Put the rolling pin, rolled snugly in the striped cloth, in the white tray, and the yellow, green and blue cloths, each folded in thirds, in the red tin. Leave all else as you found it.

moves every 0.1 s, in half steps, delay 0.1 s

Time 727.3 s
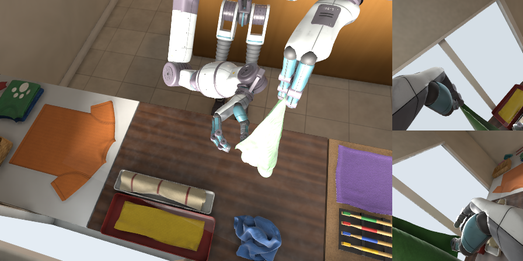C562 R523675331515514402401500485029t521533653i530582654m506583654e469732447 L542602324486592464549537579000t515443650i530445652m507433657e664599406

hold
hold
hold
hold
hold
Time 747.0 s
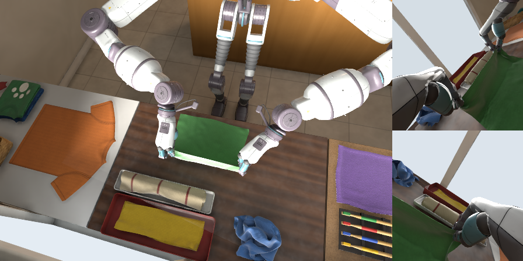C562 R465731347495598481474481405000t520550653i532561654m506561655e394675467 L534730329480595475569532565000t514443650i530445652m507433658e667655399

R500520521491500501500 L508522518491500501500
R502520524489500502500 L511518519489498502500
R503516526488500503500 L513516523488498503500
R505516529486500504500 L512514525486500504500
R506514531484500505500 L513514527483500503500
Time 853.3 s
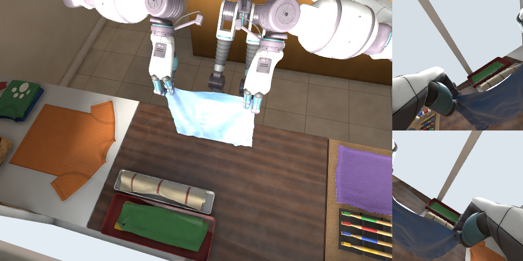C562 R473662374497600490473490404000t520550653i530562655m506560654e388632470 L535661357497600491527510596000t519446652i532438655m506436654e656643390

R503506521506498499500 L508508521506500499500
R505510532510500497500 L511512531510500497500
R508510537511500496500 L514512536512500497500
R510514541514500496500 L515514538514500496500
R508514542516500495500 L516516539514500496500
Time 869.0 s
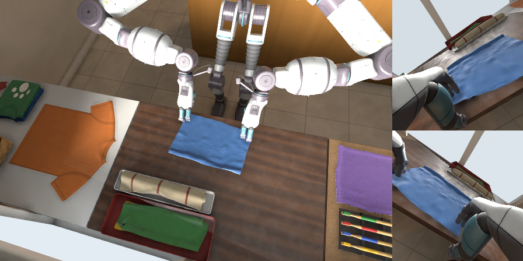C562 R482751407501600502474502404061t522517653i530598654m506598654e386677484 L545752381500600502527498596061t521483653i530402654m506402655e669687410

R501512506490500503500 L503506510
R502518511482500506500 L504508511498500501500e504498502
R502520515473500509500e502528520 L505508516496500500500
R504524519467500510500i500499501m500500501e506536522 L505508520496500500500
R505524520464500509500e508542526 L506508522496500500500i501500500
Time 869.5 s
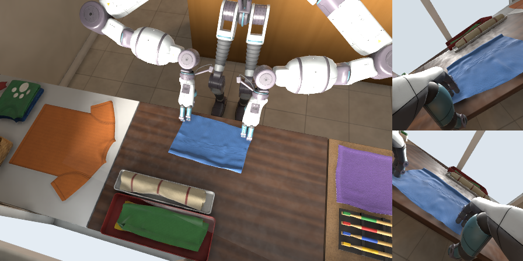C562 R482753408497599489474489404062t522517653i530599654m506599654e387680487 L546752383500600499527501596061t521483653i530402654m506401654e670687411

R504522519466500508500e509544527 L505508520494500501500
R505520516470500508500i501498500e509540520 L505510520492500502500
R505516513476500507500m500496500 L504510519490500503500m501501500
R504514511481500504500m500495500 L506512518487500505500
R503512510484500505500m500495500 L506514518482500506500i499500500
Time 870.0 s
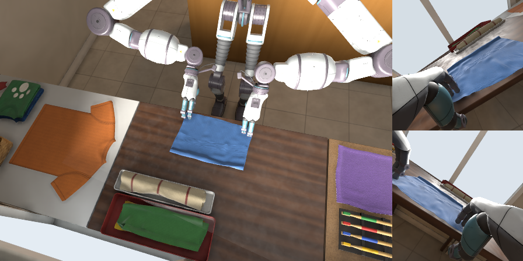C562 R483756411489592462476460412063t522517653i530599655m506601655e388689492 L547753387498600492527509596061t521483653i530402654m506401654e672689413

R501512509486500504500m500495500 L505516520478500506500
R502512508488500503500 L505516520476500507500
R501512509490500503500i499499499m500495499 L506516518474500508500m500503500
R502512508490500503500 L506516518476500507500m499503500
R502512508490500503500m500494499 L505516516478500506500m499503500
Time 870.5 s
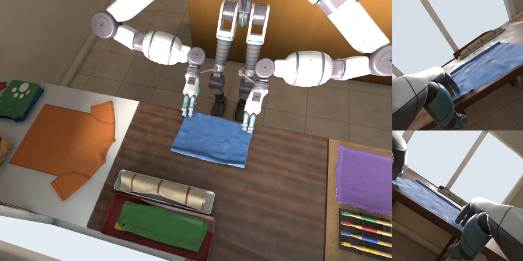C562 R484757412486586450477448417062t522517653i530598655m506600655e390694495 L548755391492596472525529592062t521483653i530402654m506400654e675695420

R502510508489500502500 L503514517478500506500m499504501e505518516
R500510507489500502500m500494499 L504514514478502506500e503516517
R501510506489500502500m500494499 L504514514481502507500
R501510506490500503500i500500501e506510499 L503514512482500506500
R502510508492500502500e507510496 L503514512482500506500m501505499
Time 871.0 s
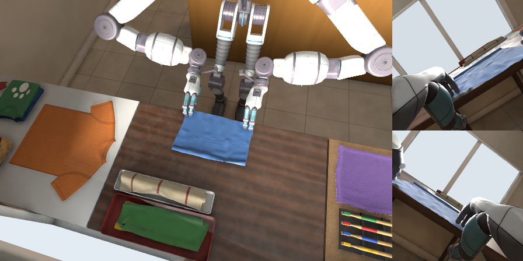C562 R484758413484580441479439423061t522517653i529598654m506599655e391698497 L549757393487588454524548584062t521483653i530402654m505400656e676700425

R501510506492500502500 L503516510481500507500
R501510506492500502500m500495499 L504514511481500507500
R501510506490500503500i501499500 L504514511482500506500m500506498
R501510506489500502500 L503514512481500504500
R501510506489500502500i501498499 L502514511481500504500m500506499
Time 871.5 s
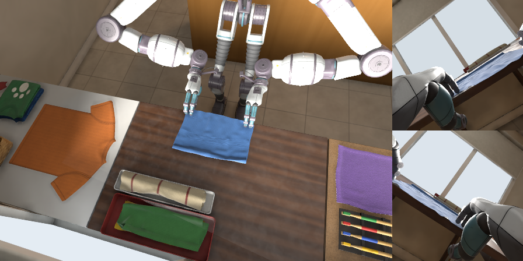C562 R484759415482574435481432429061t522517653i530599655m506598654e393701497 L550759395483578440521563575061t521483653i530402654m506401655e676705429

R501510506489500502500i500498499 L502512511482500506500
R500510504492500502500 L502510508487500505500e494512506
R500508504494502501500 L502510508489500504500e495508503
Ri500498500
R500506500500500500500
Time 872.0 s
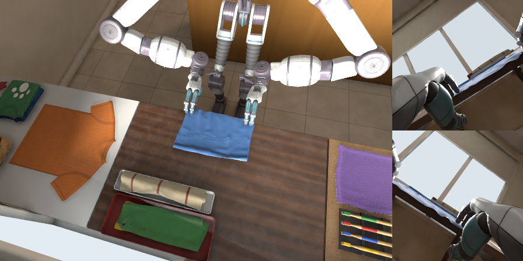C562 R485760416480567428482425436061t522517653i530599654m506598654e395704497 L550761397480567429518574565061t521483653i529401654m506402655e675709432

hold
hold
hold
R499504498498500501500t500502500m500498500 L499504498498500501500t500498500i500502500m500503499
R499502498496500500500t500505500i500495500m500499500 L499502498494500501500t500495500i500505500m500501500
R498502497492500502500t500508500i500492500m500501500 L499500498492500502500t500491500i500508500
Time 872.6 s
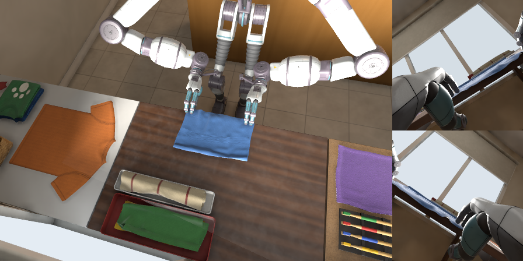C562 R485760416480565427483424437060t522518653i530598654m506598654e395704497 L550761397480566428518575563060t521482653i529402654m506402654e674710432

R500500496490500503500t500511500i500489500m500501500 L498500497490500503500t500489500i500511500
R500500496490500503500t500511500i500488500 L498500497490500503500t500490500i500512500
R499500498492500502500t500510500i500502500 L500500496492500502500t500491500i500505500m500499500
R499500498492500502500t500502500i500499500e503502494 L499500498492500502500t500491500i500499499
R499500498492500502500t500504499i499493499m500496500e504502491 L499500498492500502500t501500500i500505499m500503500
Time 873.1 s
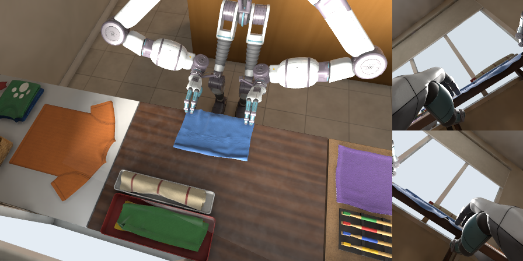C562 R484759415479560423484420443043t522531653i530592655m506599654e396706497 L550760396478560423516580558043t521469653i529409655m506402655e673711432

R498498497494500501500t500499500i500498500m500499500 L499498498492500502500t501498499i500508499m500505499
R499498498494500501500t500503500i500497500m500496500 L502498499494500501500t500502500i501500500m500501500
R500496500i500495500m500494500 L500498500496500500500t499499500i500501500m500502500
R500496500496500500500i500491500m500491500 L500498500i500503501m500505501
R500496500t499503500i500495500m500490500 L500496500498500501500t500498500i500506500m500509500
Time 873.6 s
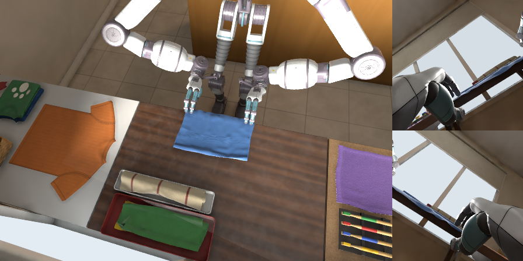C562 R484759414478555419485416447036t522534653i530588655m506594654e396706496 L550759396477555420515584553038t522466653i530412654m506405654e673712433

R500496500498500501500i500495500m500489500 L500496500498500501500m500511500
Rt500505499i500494499m500499500 L500496500t500498501i500506500m500511500
R500496500498500501500t502516495i500486496m500497498 L500496500i500504500m500505500
Rt500499500i500498500m500498500 Lt500501500i500502500
Rt499495501i500501500 Lt501487496i500510497m500505498
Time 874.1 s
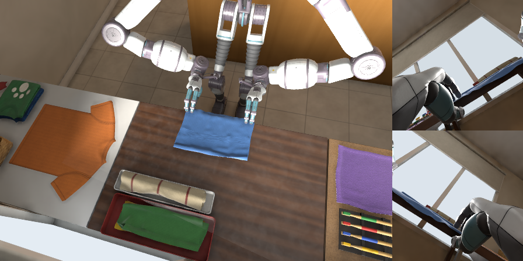C562 R484757414478553418486415449014t522545651i530577654m506583653e396706496 L550758396477554419514584552024t521464654i530420655m506419655e673712433

R500504500i500503501m500497501 Lt500499500i500501500m500502500
Rt500503499i500496499m500500499 Li500501500
Rt502513497i500490498m500498499
Rt501500500i500499500m500500501
Rt500503500i500496499m500498500
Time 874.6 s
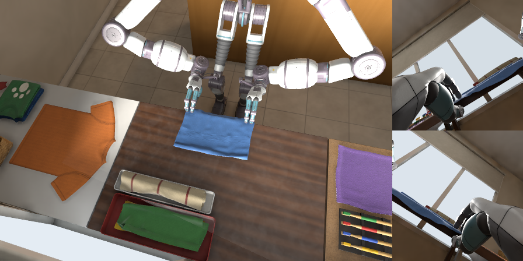C562 R484757414478553418486415449016t522543652i530578654m506580653e396706496 L550758396477554419514584552021t521462653i530421655m506421655e673712433

Rt500499501m500498500 Lt500499500i500501500m500501500
R500500500t500503500 L499500498t500495500i500505500m500504500
R500498500502500499500t500503500i500495499m500497500 L499496498t500494500m500505500
R500496500t500504499i499494499 L499494498t500494500i500506500m500506500
R500494500504500500500t500504498i499494498m500497499 L500494500502500499500t500495500i500507500m500506500
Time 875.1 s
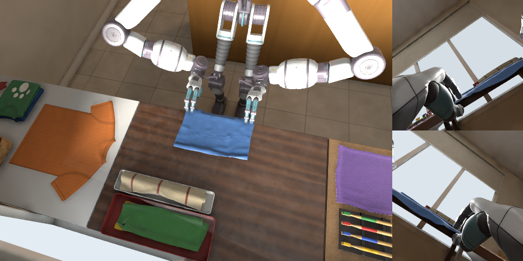C562 R484757414478553418486415449011t522546652i530577654m506578654e396706497 L550758396477554419514584552016t521459654i530423655m506423655e673712433

R500494500t500505498i500494498m500497499 L500494500t500495500i500507500m500506500
R499494498t500504499i500494499 L502494499502500499500t500495500i500508499m500507499
R499494498t500504499i500496499m500498499 L500494500t500495500i500508499m500507499
R500494500t500504499i500496499m500498500 L500494500t500495500i500508499m500507499
R500494500t500506499i500495499m500498500 L499494498t500494499i500506499m500506499
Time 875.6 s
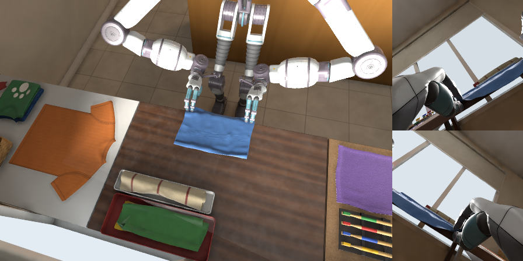C562 R484755414478555419486416447001t522551650i530570653m506574653e396705497 L550756396477555419515584553000t522452654i530433655m506431655e674711433

Rt501506498i500495498m500498500 Lt500492499i500506499m500507499
R499496498t501508498i500493498m500497500 L500498500t500494498i499504499m500502499
Rt501509497i500492497m500497499 Lt502483494i499512495m500505497
Rt501510496i500491497 L500500500t503472489i498520492m501509495
Rt501511496i499490497m500497499 Lt504466486i498523490m501510495
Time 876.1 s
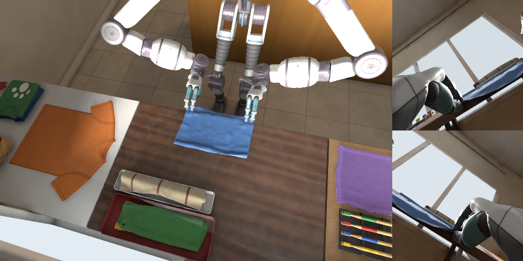C562 R484754414478555419486416447000t522552651i530571653m506570653e395705497 L550755396477555419515584553000t521451654i530435656m506436654e674711433

Rt501512496i499489497
Rt501513495i499488496
Rt502515494i500487495m501498499
Rt502516494i500486495m501497499
hold
Rt503517493i499485494
R501500502t503518493i498484494m500496499
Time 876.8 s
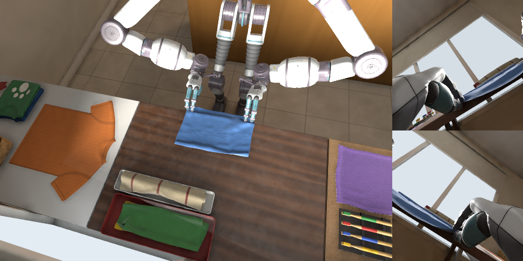C562 R484754414478555419486416447000t521553651i531570654m507567652e395705497 L550755396477555419515584553000t521448654i533437655m506436654e674711433

R500500504t503519492 L502500503e497500495
R502500508497500499500t503520491i499483493 L502500508498500501500e498500497
R503498510t504522491i500482493m500496498 L503500510
R503498510 L501498509498500501500
R501500506498500501500 L501498506
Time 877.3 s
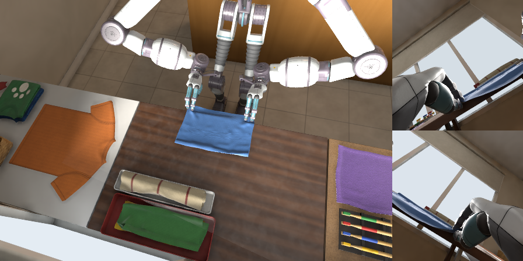C562 R485754416478554419485416448000t521553651i530570654m506566652e395705498 L550755397477554419514584552000t521448654i533437655m506436654e674711432

Ri499481492m500495498
R500500500t504522490
hold
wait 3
R502498508e501500495 L502498508498500501500
R506496518498500501500e503504501 L505496516496500500500
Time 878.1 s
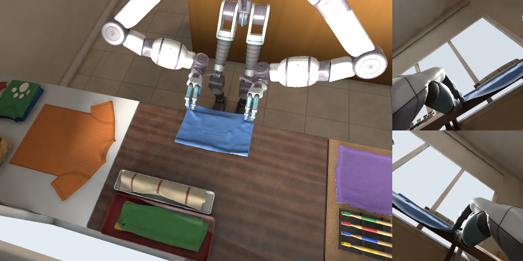C562 R485754416478553418486415449000t521554651i532569654m506566652e396706498 L550754398477554419514584552000t521448654i533437655m506436654e674711433

R509492527495500503500e503514521 L507494524494500501500
R509492532494500501500e504520539 L506492527494500501500
R508492534494500501500e504518535 L507492528495500503500
R507492533494500501500 L507490528494500501500
R509492532492500502500 L510492529492500502500
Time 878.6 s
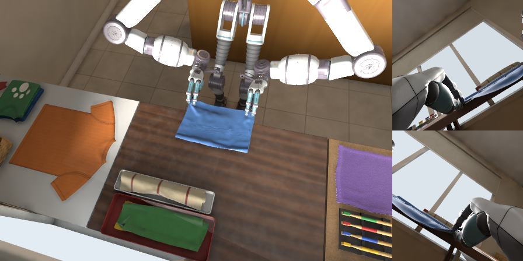C562 R486752423477550416487413452000t521554651i532569654m506566652e396709503 L552753403476550417513587548000t521448654i533437655m506436654e675712435

R510490533492500502500e506516527 L508492530492500502500
R511490535490500503500e507520540 L508492530492500502500
R509490536490500503500e506516538 L507490528490500503500
R506492531492500502500e505512529 L508492526492500502500
R506494522494500501500e502510524 L507494519494500501500
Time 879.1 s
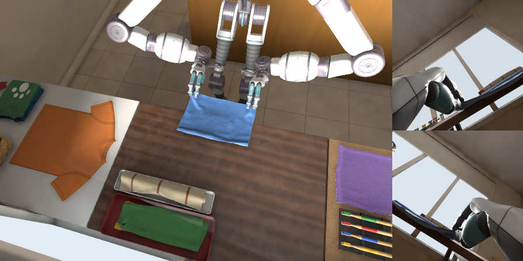C562 R489749431476543413489410458000t521554651i532569654m506566652e398712510 L554750410476544413512590542000t521448654i533437655m506437654e676713438

L503496510
R500500504
hold
R500500500
hold
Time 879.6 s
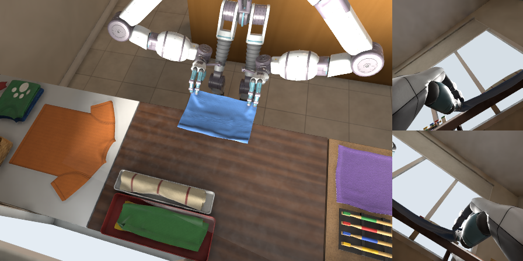C562 R489748434476541412489409461000t521554651i532569654m506566652e398714514 L555749413475541412511591540000t521448654i533437655m506437654e676714439

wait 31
R497488495 L500490496
R496476489 L497480490
R493466483502500499500 L495470484
R493464481 L494468482502500499500e501486486
R491464477502500499500 L495468480
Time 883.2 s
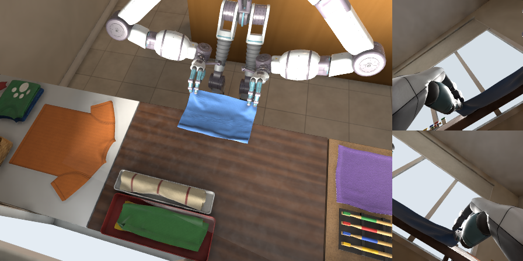C562 R488743432476542412489409460000t521554651i532569654m506566652e397712513 L554745411475541412511591540000t521448654i533437655m506437654e676713438

R491466473502500499500 L493470476503500501500
R489468469503500498500 L491472473504500500500
R489470465506500499500e488476484 L489474469506500499500
R489472460508500498500e486474480 L491478464508500498500
R488474456508500498500e486474480 L489478460508500498500
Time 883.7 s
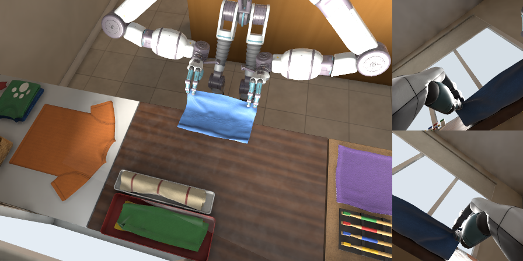C562 R486735424476545414488411457000t521554651i532569654m506566652e394707511 L552738404476545414512589544000t521448654i533437655m506437654e677709435

R488480456510500497500e488478484 L489484460510500497500
R487486457512500497500e489478485 L490488462512500497500
R487492461516500495500e489478485 L488494463516500495500
R487496461518500494500 L490496462519500496500
R487502461522500494500 L488500463522500494500
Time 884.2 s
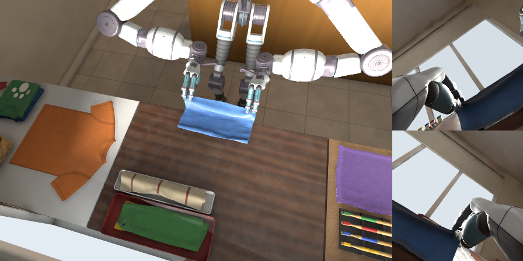C562 R483732413478556420485417446000t521554651i532569654m506566652e391700506 L549735394478556420515583554000t521448654i533437655m506436654e677704429

R487504461524500493500 L491502464524500493500e498476476
R489506465526500492500 L490504467526500492500
R488506468527500491500 L491504468528500493500
R490506471530500492500e490470478 L490504471530500492500
R492504474530500492500e490468475 L492504474530500492500
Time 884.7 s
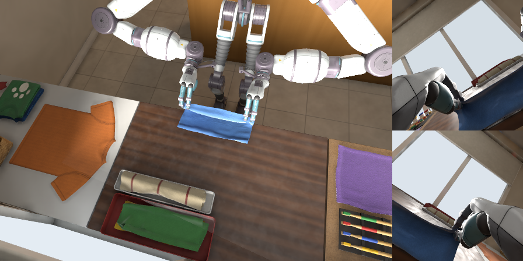C562 R480735405482572433480431430000t521554651i532569654m506566652e389696503 L546737386481572434519569570000t521447654i533437655m506436654e676700425

R493506476530500492500e491470477 L493506476530500492500
R491510477532500491500e492472479 L494508478532500491500
R491510477533500490500e493472476 L492508479532500491500
R492512479533500490500e495472475 L493508481534500492500
R493510481533500490500 L496508481534500492500
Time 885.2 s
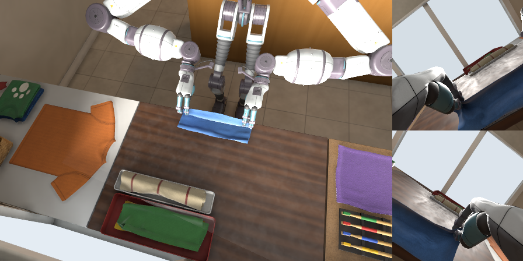C562 R478738400488589455476454415000t521554651i532569654m506566652e387689497 L545740382488589455524546585000t521447653i533437655m506436655e674694418

R496512481533500490500 L496510481534500492500
R494512482535500489500 L495512484536500491500
R495512484536500491500 L495512484536500491500e483474471
R494512485538500490500 L495512484538500490500
R495514484538500490500e504474463 L495512484538500490500
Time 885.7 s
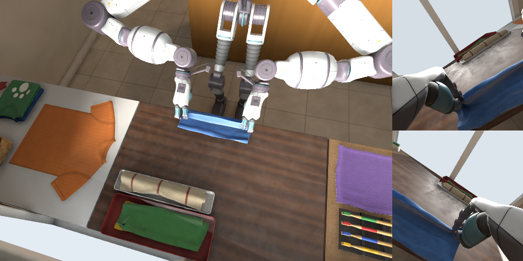C562 R477742397496599487474487404000t521554651i532569654m506566652e386682489 L544744379496599487527513595000t521447653i533437655m506436655e670687411

R495514484538500490500 L495512484538500490500
R496512486535500489500t504521491 L496512486535500489500
R497510490529500490500 L496510489530500492500
R495506491522502494500 L496508493522500494500
R498502497512500497500 L498504497512500497500
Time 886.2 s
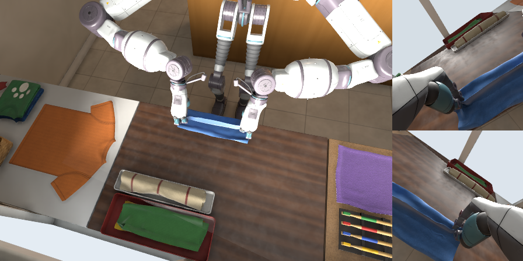C562 R477745395504599513474513404000t520554651i532569654m506566652e388678483 L543746377503599513527486595000t521446653i533437655m506436655e665684406

R502502499m501495498
R500500500502500499500
R500500500
hold
hold
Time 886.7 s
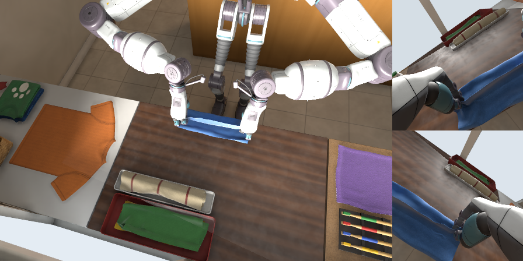C562 R477745395505598517474518405000t521555651i532569654m506566653e388678481 L543746377504598517527483595000t521446653i533437655m506436655e664684405

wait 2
L500500500502500499500
hold
R499502498503500498500 L501500497503500498500
R498502497510500497500 L500502496510500497500
R499504494519500496500 L499504494519498493500
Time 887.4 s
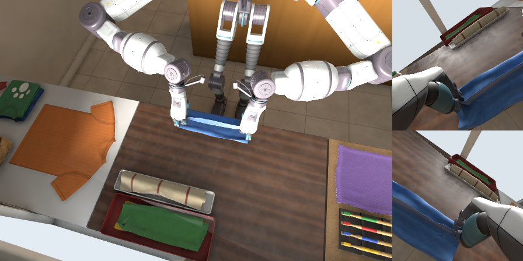C562 R477745395506598519474520405000t521555651i532569654m506566653e388678481 L543746377505598519527481594000t521446653i533437655m506436655e664684404

R497504490525500495500 L497506490526498492500e479492480
R498506489526500492500 L497506490527500494500e477490481
R497504490524500493500 L498504489522500494500
R498502497518500494500 L500502496516500495500
R499500498 L499500498508500498500
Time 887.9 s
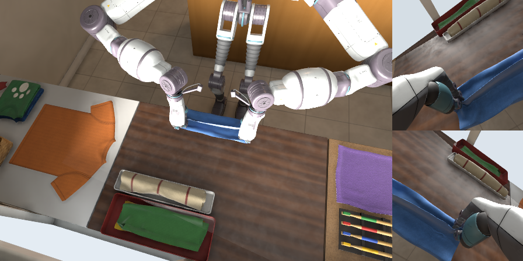C562 R476746393510592538476539411000t521555651i532569654m506566653e390677475 L543748376510592537525461589000t520446653i533437655m506436655e659683401

Rm500494497
L500500500
L500500500500500500500
Rt504521491
Lt504471487
Rt503510495i497490495m500501499 Lt503483492i496511495m500503497
R500500500498500501500t501488501i498508499m500515501 L502500499498500501500t501508499i498492500m500487500
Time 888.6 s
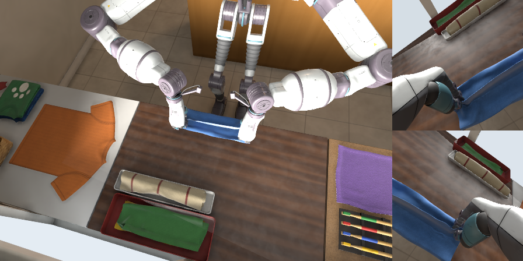C562 R476746393511591539476541412000t520555651i532569654m506566653e391677474 L543747376511591540525459588000t520446653i533437655m506436655e658683400

Rt501471503i498519500m500523502 L501500497t502523501i499471501m500473500
R500500500497500502500t502467504i500523501 L499498498496500500500t503531501i499471500m501475500
R499500498496500500500t500477502m500514501 L499498498496500500500t501527501i498480499m501483500
R499500498494500501500t500491500 L499498498496500500500t500513500i498493499m500494500
R499500498494500501500e497494502 L499500498495500503500i499498499
